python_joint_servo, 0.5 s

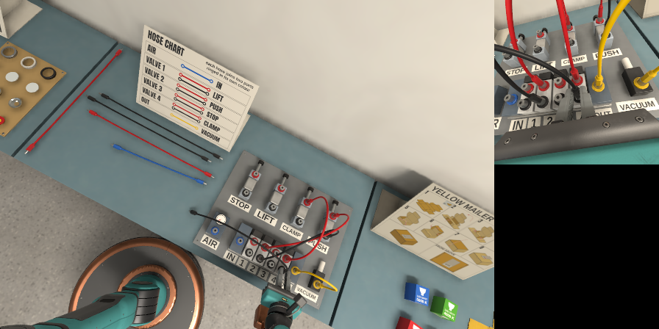R joints 51 -14 124 55 62 86, 492 -279 89, 72 25 -64, 33 -94 1, 14. Base. Camera 369 -26 961, 33 9 -94, 68 -72 17
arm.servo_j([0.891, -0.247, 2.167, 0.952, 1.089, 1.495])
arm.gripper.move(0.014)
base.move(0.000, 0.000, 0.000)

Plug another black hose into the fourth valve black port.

arm.servo_j([0.882, -0.240, 2.173, 0.929, 1.078, 1.508])
arm.gripper.move(0.000)
